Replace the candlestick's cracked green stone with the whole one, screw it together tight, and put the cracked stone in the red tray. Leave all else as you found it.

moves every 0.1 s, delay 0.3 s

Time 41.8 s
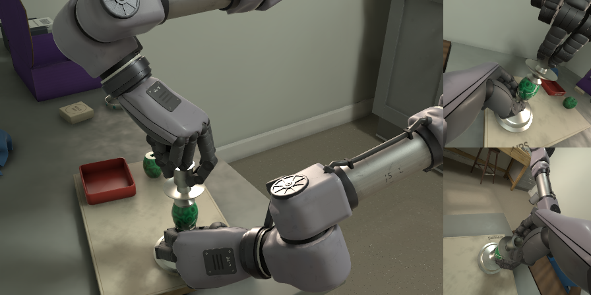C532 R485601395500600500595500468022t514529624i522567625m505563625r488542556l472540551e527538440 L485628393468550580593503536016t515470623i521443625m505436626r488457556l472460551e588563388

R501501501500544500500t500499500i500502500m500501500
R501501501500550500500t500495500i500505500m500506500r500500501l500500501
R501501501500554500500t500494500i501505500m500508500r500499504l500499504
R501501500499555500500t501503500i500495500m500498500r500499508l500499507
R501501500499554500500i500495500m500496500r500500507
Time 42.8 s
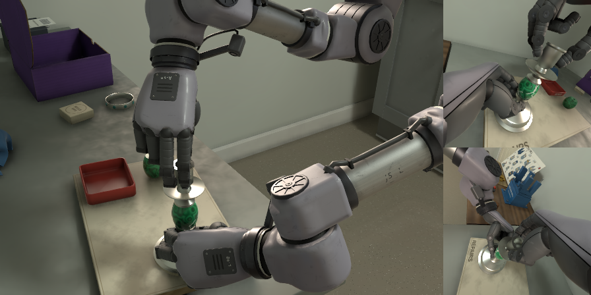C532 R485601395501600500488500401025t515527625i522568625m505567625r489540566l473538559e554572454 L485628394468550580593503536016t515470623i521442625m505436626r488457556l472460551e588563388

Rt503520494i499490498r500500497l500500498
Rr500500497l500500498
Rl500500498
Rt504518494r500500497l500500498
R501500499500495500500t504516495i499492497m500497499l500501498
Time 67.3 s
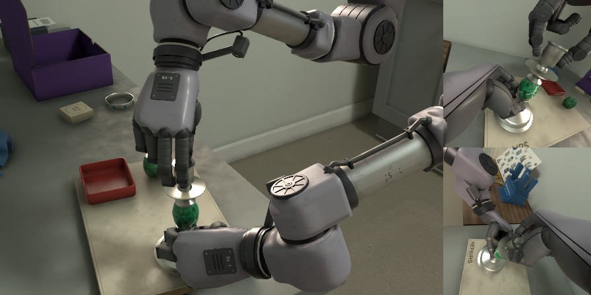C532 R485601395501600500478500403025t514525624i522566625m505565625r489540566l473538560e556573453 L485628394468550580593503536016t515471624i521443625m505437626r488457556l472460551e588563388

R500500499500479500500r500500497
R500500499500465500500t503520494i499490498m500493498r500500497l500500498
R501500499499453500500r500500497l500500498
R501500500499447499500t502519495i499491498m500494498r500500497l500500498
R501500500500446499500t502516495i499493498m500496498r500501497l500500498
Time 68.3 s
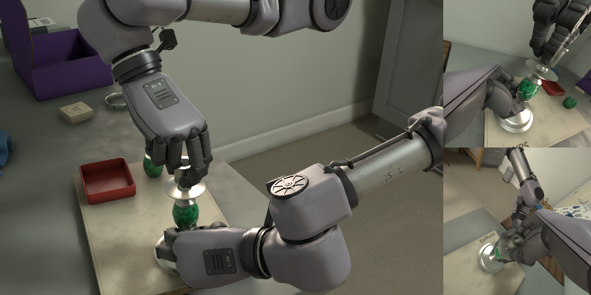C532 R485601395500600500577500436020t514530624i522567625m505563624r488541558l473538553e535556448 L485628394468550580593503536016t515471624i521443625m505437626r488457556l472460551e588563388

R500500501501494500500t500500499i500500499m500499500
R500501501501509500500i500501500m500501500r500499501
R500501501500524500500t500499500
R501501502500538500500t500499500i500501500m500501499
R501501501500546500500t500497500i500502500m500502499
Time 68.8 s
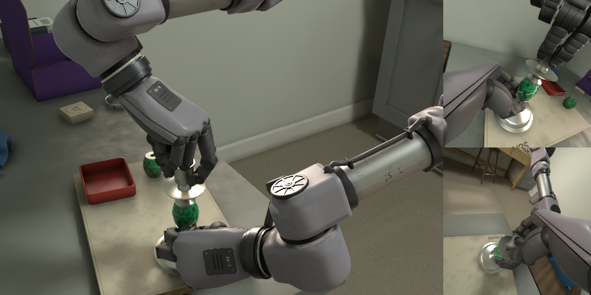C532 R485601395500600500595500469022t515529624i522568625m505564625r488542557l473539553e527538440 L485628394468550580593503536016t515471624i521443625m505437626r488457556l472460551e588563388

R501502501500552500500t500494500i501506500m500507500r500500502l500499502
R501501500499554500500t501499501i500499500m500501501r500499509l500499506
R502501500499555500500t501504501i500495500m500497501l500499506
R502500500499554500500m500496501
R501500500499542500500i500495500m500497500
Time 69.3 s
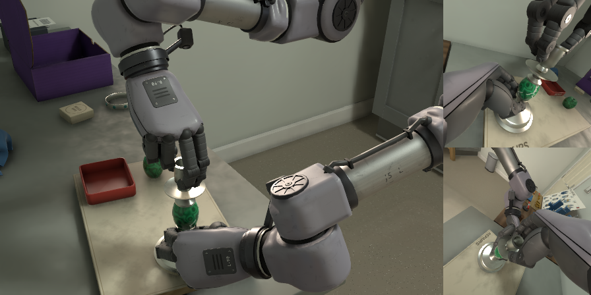C532 R485601395500600501545501411032t514524624i523573625m505569624r488541559l473538554e539561451 L485628394468550580593502536016t515471624i521442625m505437626r488457556l472460551e588563388

R501500500499528500500t501505498i500499499m500499499r500500499
R501500500500515500500t502511497i500497499m500497498r500500497l500500498
R502500500500507500500t502514496i500496498m500496498
R501500499500503500500t502517495i499493498m500495498r500500497l500500497
Rt503519494i499491498m500494498r500500497
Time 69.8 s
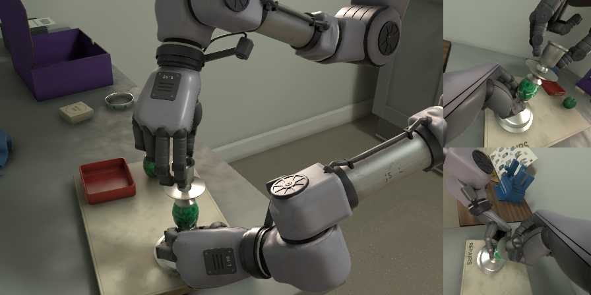C532 R485601395500600500473500404024t514527624i522567625m505564625r489540566l473538559e558573453 L485628394468550580593503536016t515471624i521443625m505437626r488457556l472460551e588563388

Rt503520494i499490498m500494498r500500497l500500498
Rm500494498r500500497l500500498
Rt503519494m500495498r500501497l500500498
R501499499499492500500t503517496i499492498m500496499r500501497l500501498
R501499499499481500500t503515496i499493498m500497499l500501498
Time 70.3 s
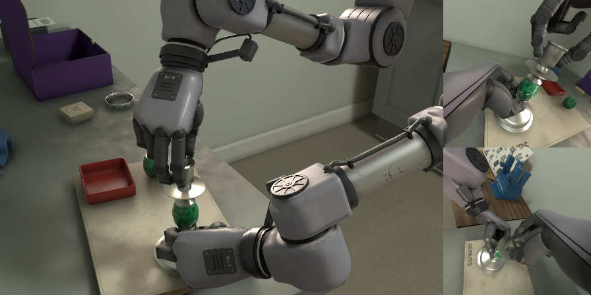C532 R485601395500600500469500405020t514529624i522566625m505562624r489540561l473538556e559573453 L485628394468550580593503536016t515471624i521443625m505437626r488457556l472460551e588563388

R501500499500467500500t503512497i500495499m500498499r500501498l500501498
R501500499500456500500t503507498i500498499m500501500l500501498
R501500499500450499500r500501499
R501500500500449499500i500496499m500499500r500501500l500501499
R501500500500448499500t501510498i500494499m500497499
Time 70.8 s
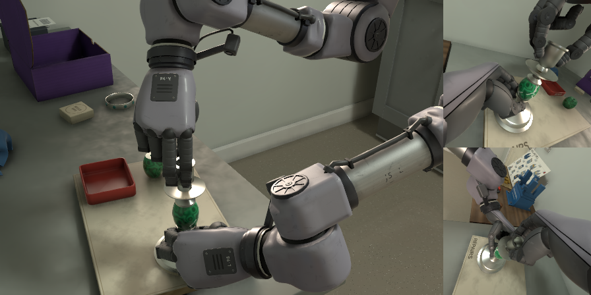C532 R485601395500600500505500400021t514529624i522566625m505562624r488542557l473539552e553572454 L485628394468550580593503536016t515471624i521443625m505437626r488457556l472460551e588563388

R501500500500449500500t501516496i499491498m500494498
R501500501500457500500t501517495i499490497
R501500501500470500500t501514496i499491498
R501500501500483500500t501505499i500496499m500498499
R501500501500492500500t501499500i500501500m500501500
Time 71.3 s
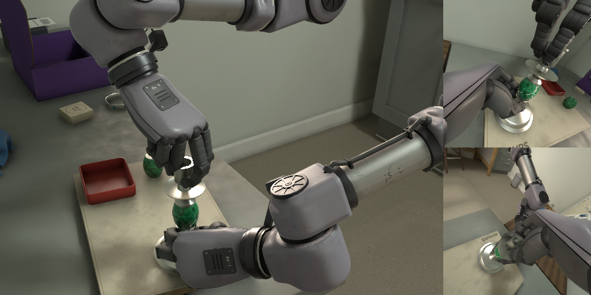C532 R485601395500600500579500439021t515529624i522567625m505563624r488543556l472540551e533552446 L485628394468550580593502536016t515471624i521443625m505437626r488457556l472460551e588563388

R500501501500507500500t501499500
R500501500501522500500t501499500i500501500m500501500
R501501501501537500500t501499500i500501500m500501500
R501501501500547500500t500498500i500502500m500503500
R501502502499551500500t500494500i501506500m500507500r500499502l500499502
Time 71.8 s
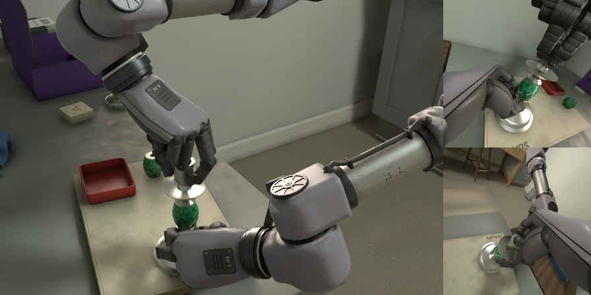C532 R485601395500600500590500457024t514528624i522569625m505564624r488543556l472540551e528543442 L485628394468550580593502536016t515471624i521443625m505437626r488457556l472460551e588563388

R501501500499552500500t500501500i500499500m500501501r500497510l501498509
R501501500500552500500i500495500m500498501
R501501500500552500500i500495500l500499505
R501500500499542500500i500499500m500499500
R501500500499526501500t501508498i500498499m500498499r500501499l500500499
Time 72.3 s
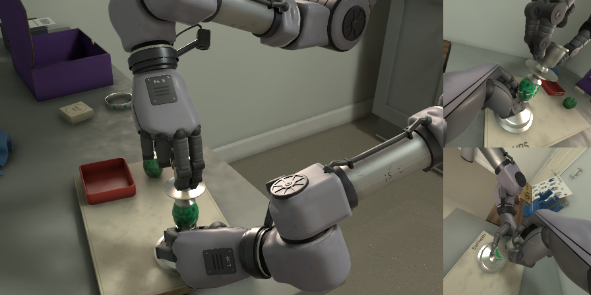C532 R485601395500600500525500403029t515525624i523571625m505568625r489540563l473538557e543566453 L485628394468550580593502536016t515471624i521443625m505437626r488457556l472460551e588563388

R500500500500514501500t501515496i500495498m500495498r500500497l500500497
R500501500500507500500t502516495i500493498m500494497
R500500499500503500500r500500497l500500497
Rt503516496i499493499m500496499r500500497
Rr500500497l500500498
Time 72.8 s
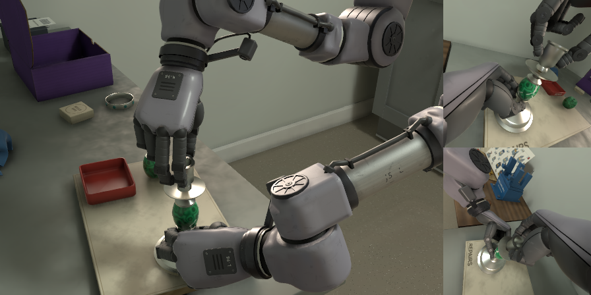C532 R485601395500600500471500404022t514529624i522567625m505564624r489540565l473538558e559574453 L485628393468550580593502536016t515471624i521443625m505437626r488457556l472460551e588563388

Rr500500497l500500498
Rt503511497i500496499m500499500r500501497l500501498
R501500498500495500500t502507498i500498499m500501500r500501497l500501498
R501500498500489500500t502505499i500499500l500501498
R500500499500479500500t502504499m500502500r500502499l500501499
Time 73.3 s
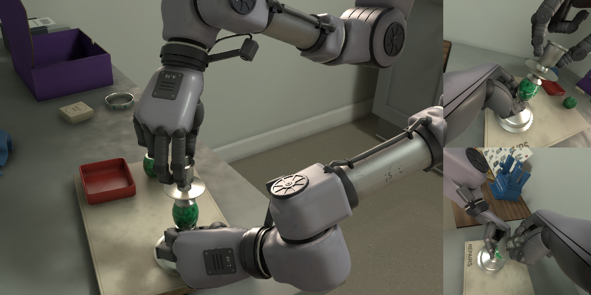C532 R485601395500600500469500405020t514529624i522566625m505563624r489540559l473538554e560574453 L485628393468550580593503536016t515471624i521443625m505437626r488457556l472460551e588563388

R500500499500468500500t502506499m500501501r500501501l500501500
R500499499500459500500
R500499499500454500500t499507498m500498499
R499499500500453500500t498506498m500499499
R500498500499455499500t497505499
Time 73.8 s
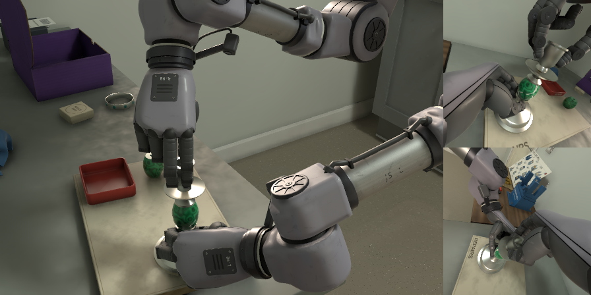C532 R485601395500600500506500400023t517528624i522567625m505565625r488542558l472539552e552571454 L485628393468550580593503536016t515471624i521443625m505437626r488457556l472460551e588563388

R501498500499461499500t498505499i500497499
R500497499500470499500t499509498i500495498m500497499r500500499
R501497500501479500500r500501499l500500499
R501496500500486500500i500495499r500501498l500501499
R501496500500492500500t500509498i500494499m500496499
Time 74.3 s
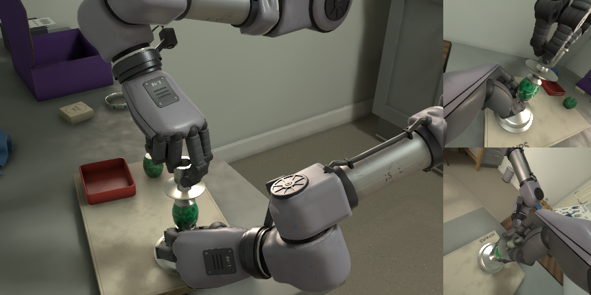C532 R485600395500600500574500433022t515529624i522568625m505565624r488542558l472539552e535557449 L485628393468550580593503536016t515471624i521443625m505437626r488457556l472460551e588563388

R500495500500495500500m500497499 Lt504472489
R500494500t500508498i500495499
R500495501t501507498i500496499m500498499
R501496501t501506499i500497500m500498500
Rt501505499i500497499r500500501
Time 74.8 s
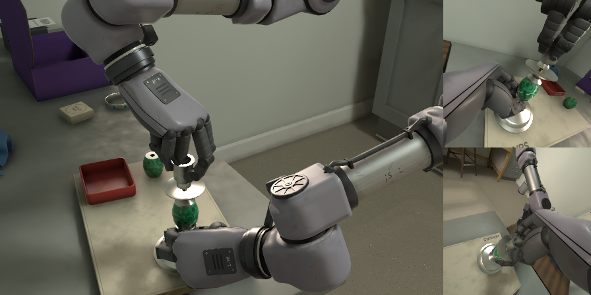C532 R485598395500600500586500450022t514530624i522567625m505565625r488543556l472540551e531548444 L485628393468550580593503536016t515471624i521443625m505437626r488457556l472460551e588563388

Rr500499501l500499501
Rt500503499i500498499m500499499r500499502
Rr500499502l500499502
R497496503500504499500i500497500r500499503l500499502
R493492506501509498500t501507498i500496499m500497499r500500502
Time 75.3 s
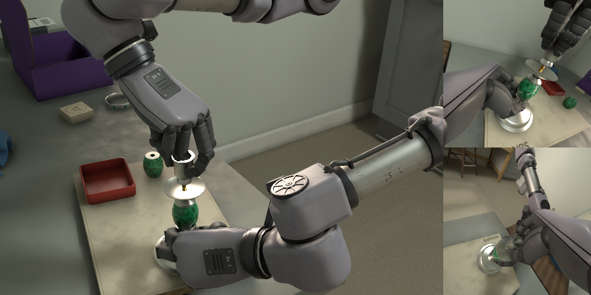C532 R485597395500600500586500450022t515529624i522568625m505565625r488542557l472540552e531548444 L485628393468550580593503536016t515471624i521443625m505437626r488457556l472460551e588563388

R488494511501514498500t501511498i500494499m500495499r500500499l500500499
R485499515500517497500l500501498
R485506522500518497500t501510498m500496499r500501497
R485511526500518497500t501507498i500496499m500498499l500501499
R491519529500516498500t501505498i500497499
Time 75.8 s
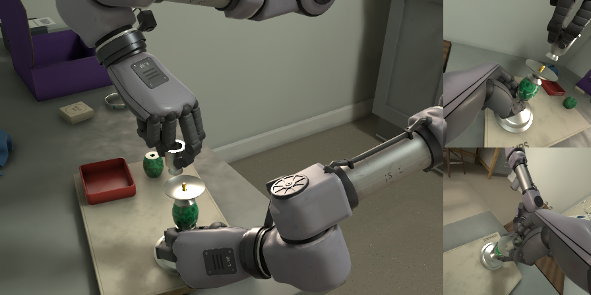C532 R482595398502600501578498437021t515530624i522567625m505565625r488542559l473539553e529550447 L485628393468550580593503536016t515471624i521443625m505437626r488457556l472460551e588563388

R498525531500514499500t501503499m500499500r500500501
R509532530499509500500i500498500r500499502l500499501
R517537527498504501500t501505499i500496499m500498499r500499502l500499502
R522540521497497502500t501507499m500497499l500500501
R524541516497491504500t500506499r500500499
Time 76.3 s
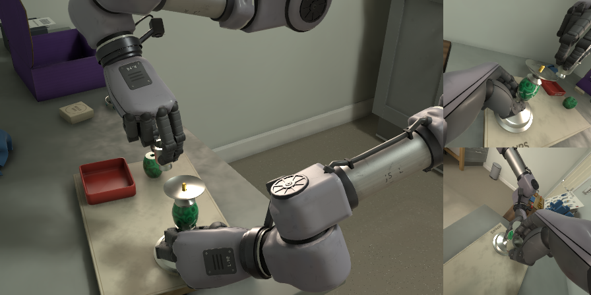C532 R477604413506600499556496417022t515529624i522568625m505565625r488542557l472540552e529560462 L485628393468550580593503536016t515471624i521443625m505437626r488457556l472460551e588563388

R519537511497488504500
R511531505497488503500t500505499m500498500
R504523502498491502500t500502500i500499500m500499500r500500501
R502516501t501500500i500501500m500500499
R501509500t501500500m500501500
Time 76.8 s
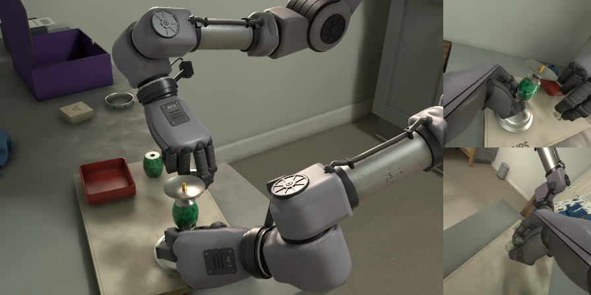C532 R487623421502600495563495423022t515529624i522567625m505565625r488542558l472540553e540573473 L485628394468550580593503536016t515470624i521443625m505436626r488457556l472460551e588563388

Rt500499500i500501500m500501500
Ri500501500m500501500
Rt500497500i500502500m500503500
Rt500493500i501506500m500506500r500499501l500499501
Rt500493500i501506500m500507500r500499504l500499504
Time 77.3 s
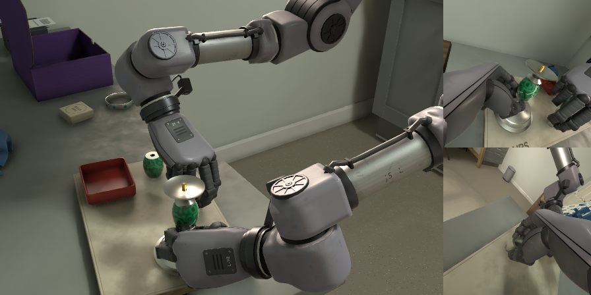C532 R488630421500600493569495428025t515527625i522569625m505566625r488542559l472540553e540572472 L485628393468550580593503536016t515470624i521443625m505437626r488457556l472460551e588563388

Rr500499505l500499504
Ri500501500r500499505l500499504
R501496501i500499500m500501500l500499503
R501486502r500500502
R500474501501500500500t500497499i500501500m500502500
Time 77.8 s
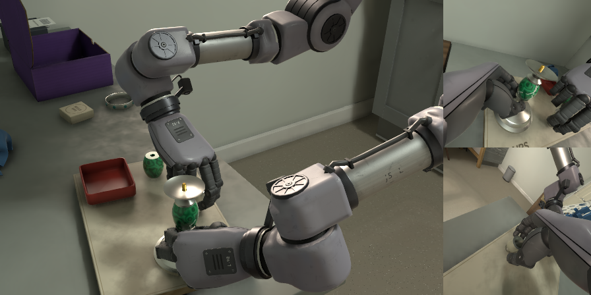C532 R488630421500600493569495428039t515520625i523575625m505574625r489540563l473538557e540572472 L485628394468550580593503536016t515471624i521443625m505437626r488457556l472460551e588563388

R499464499t500494499i501505500m500506500
R499459494502500500500t500491500i501509500m500509500
R499460488t500490500i501510500m500510500
R499464479502500500500t500489500i501510500m500510500
R499470472502500500500t500493500
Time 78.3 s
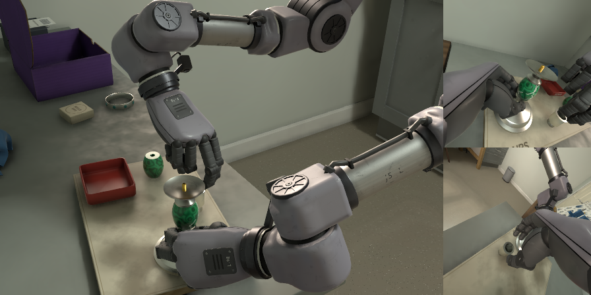C532 R488618421500600494569496428047t515516624i523578625m505578625r489540566l473538559e541573473 L485628394468550580593503536016t515470624i521443625m505437626r488457556l472460551e588563388

R498477465502500499500
R497487462502500499500
R498495462502500500500
R499502468
R499509479501500500500
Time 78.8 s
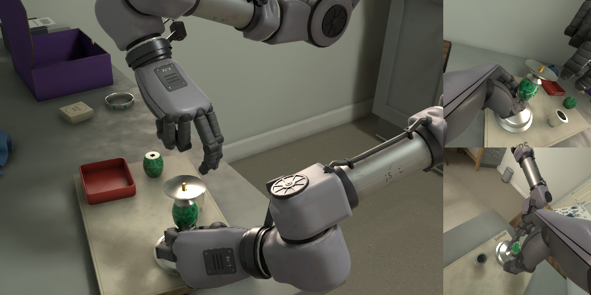C532 R487602410500600497569498428070t515504624i524589625m505590625r489540566l473538559e538567461 L485628394468550580593503536016t515471624i521443625m505437626r488457556l472460551e588563388

R499514490
R500517497
R501517500500500501500
R501514500
hold
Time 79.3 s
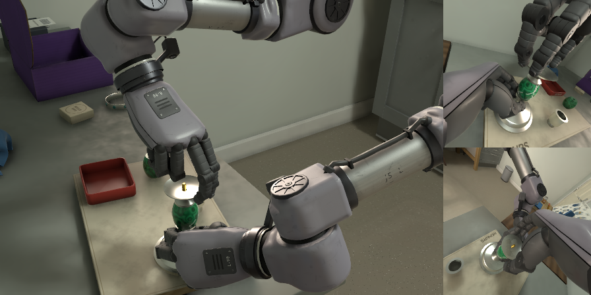C532 R486605395501600500569499428071t515504624i524589625m505590625r489540566l473538559e535557449 L485628394468550580593503536016t515470624i521443625m505437626r488457556l472460551e588563388

hold
Rt500502500i500498500m500499500
Rt500506500i499494500m500495500
Rt500509500i499491500m500492500
Rt500511500i499490500m500490500
Rt500505500i500495500
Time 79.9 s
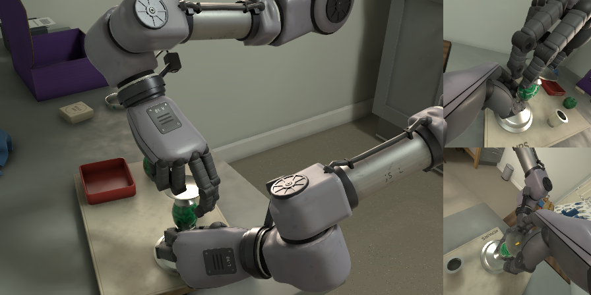C532 R486610395500600500569500428070t515504624i524589625m505590625r489540566l473538559e535558449 L485628394468550580593503536016t515471624i521443625m505437626r488457556l472460551e588563388

Rt500503500i500495500m500495500
Rt500503500m500496500
hold
Rt500503500i500498500
Rt501503500m500499500r500500498l500500498
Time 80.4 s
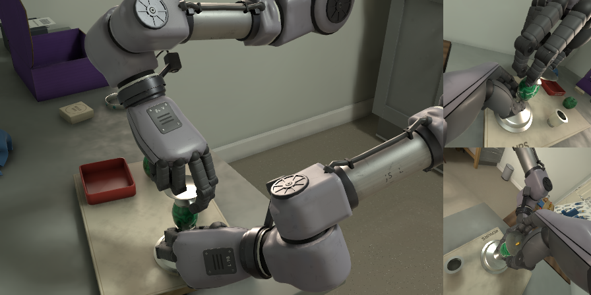C532 R486610395500600500569500428049t515515624i523578625m505579625r489540566l473538559e535558449 L485628394468550580593503536016t515470624i521443625m505437626r488457556l472460551e588563388

Rt501504500i500497500m500498500r500500497
Rr500500497l500500497
Rt500504500m500498500r500500497
Rr500501498l500501498
Rt500503500
Rt500502500r500500501l500500501
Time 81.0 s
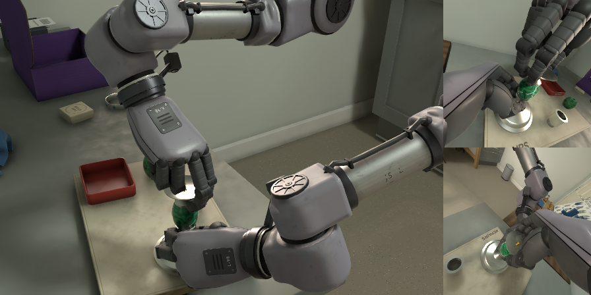C532 R486610395500600500569500428042t515517625i523575625m505574625r489540563l473538556e535558449 L485628394468550580593503536016t515470624i521443625m505437626r488457556l472460551e588563388

R501492500i500498500m500501500
R501481500r500500502
R500476500t500502500l500500501
R500478502500501499500
R497485508500505499500r500500501l500500501
R492495516500510500500
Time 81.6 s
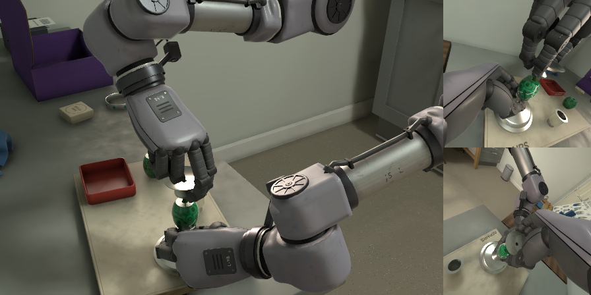C532 R486606395500600500569500428042t515517625i523575626m505573625r489541562l473538556e536558449 L485628394468550580593503536016t515470624i521443625m505437626r488457556l472460551e588563388

R489506522500515500500
R487512525500517500500
R488517525500518500500i500499500
R488520524500518500500r500499501l500500501
R489524522500518500500
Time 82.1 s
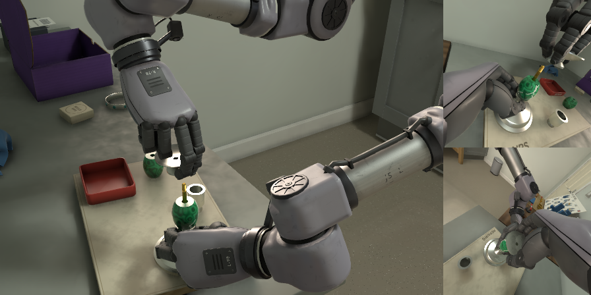C532 R482601402500600500556500417043t514517625i523575626m505574625r489541564l473538558e536562455 L485628394468550580593503536016t515471624i521443625m505437626r488457556l472460551e588563388

R491525519500518500500
R493527516500518500500t501501500
R494529514500518500500
R495531511500518500500
R497532509500518500500
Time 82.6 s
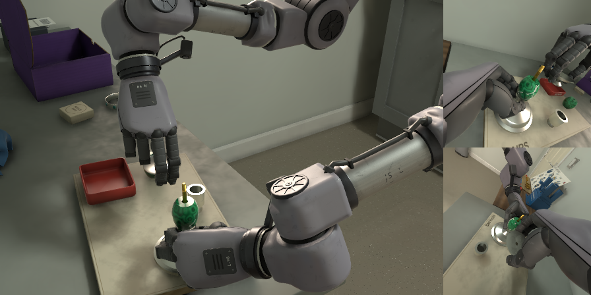C532 R476612414500600500525500403043t514517625i523575626m505574625r489540565l473538558e539570468 L485628394468550580593503536016t515470624i521443625m505437626r488457556l472460551e588563388

R498530505500516501500 Li499514494m499511496
R499527503500513501500
R501522500500508501500t500501500i500499500
R501516500t500499500i500501500
R501508500m500501500
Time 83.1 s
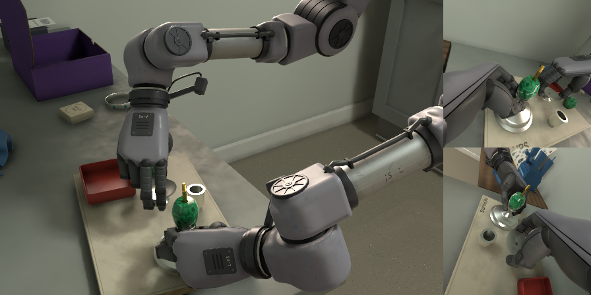C532 R474628418501600500494500400043t515517625i523575626m505574625r489540565l473538559e545576475 L485628394468550580593503536015t515470624i521443625m505436626r488457556l472460551e588563388

Rt500499500i500501500m500502500
R501501500t500498500i500501500m500502500
Rt500497500i500503500m500503500
Rt500494500i501506500m500507500
Rt500492500i501509500m500510500r500500501l500500501
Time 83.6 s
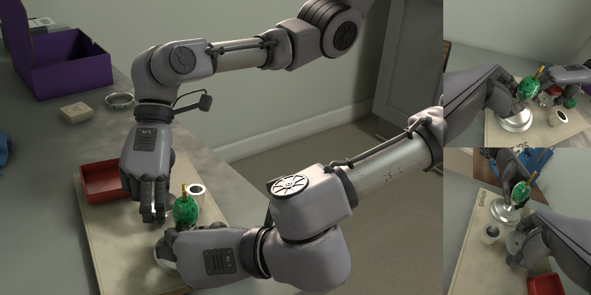C532 R473634418500600500489500401045t515516625i523577626m505575625r489540565l473538559e547577475 L485628394468550580593503536016t515470624i521443625m505436626r488457556l472460551e588563388

Rt500491500i501510500m500511500
hold
Rt500497499
R500496501
R500486501
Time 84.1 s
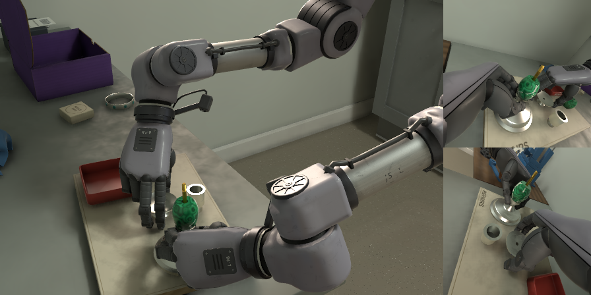C532 R474634418500600500489500401067t515506625i524588626m505587625r489540566l473538559e547577475 L485628394468550580593503536016t515470624i521443625m505436626r488457556l472460551e588563388

R501479500499502498500t500502500i500499500m500497500
R502481498497507494500t500506500i500495499m500493500
R502485496496511492500t500506500i499492499m500490500
R502486494495513491500t500506500i499491500m500495500
R503488492494513490500t500505500i500495500m500496500
